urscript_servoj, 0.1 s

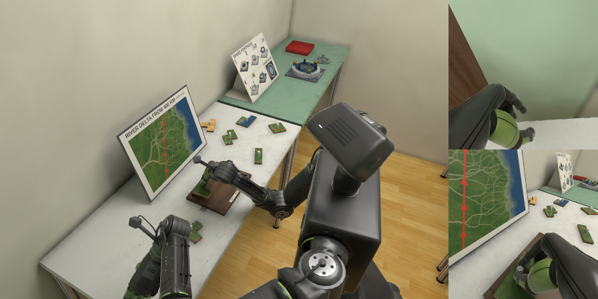R joints 24 -1 -22 114 -38 -112 89, 507 -191 76, 49 7 -87, 17 -98 2, 2, tips 15 35 124, 16 59 126, 6 45 65, -10 42 57, -21 42 52. L joints 84 49 -89 112 46 -114 163, 512 309 121, 49 6 -87, 13 -99 1, 16, tips 15 -25 125, 15 -68 126, 6 -43 75, -10 -40 66, -21 -39 59. Torso joints 411. Base. Camera 120 632 983, 26 -73 -64, -94 -34 0
servoj([0.4260, -0.0192, -0.3810, 1.9860, -0.6702, -1.9563, 1.5487]) # right
rq_move(251) # right
set_thumb([0.015, 0.035, 0.124]) # right
set_index([0.016, 0.059, 0.126]) # right
set_middle([0.006, 0.045, 0.065]) # right
set_ring([-0.010, 0.042, 0.057]) # right
set_little([-0.021, 0.042, 0.052]) # right
servoj([1.4591, 0.8488, -1.5458, 1.9512, 0.7975, -1.9922, 2.8387]) # left
rq_move(214) # left
set_thumb([0.015, -0.025, 0.125]) # left
set_index([0.015, -0.068, 0.126]) # left
set_middle([0.006, -0.043, 0.075]) # left
set_ring([-0.010, -0.040, 0.066]) # left
set_little([-0.021, -0.039, 0.059]) # left
set_torso([0.411])
set_base([0.000, 0.000, 0.0000])

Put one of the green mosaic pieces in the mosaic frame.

servoj([0.4177, -0.0171, -0.3797, 1.9858, -0.6668, -1.9458, 1.5528]) # right
rq_move(254) # right
set_thumb([0.016, 0.043, 0.122]) # right
set_index([0.018, 0.051, 0.123]) # right
set_middle([0.006, 0.045, 0.064]) # right
set_ring([-0.010, 0.043, 0.057]) # right
servoj([1.4590, 0.8492, -1.5460, 1.9509, 0.7973, -1.9912, 2.8382]) # left
set_thumb([0.015, -0.026, 0.125]) # left
set_ring([-0.010, -0.040, 0.065]) # left
set_base([0.000, 0.000, 0.0002])
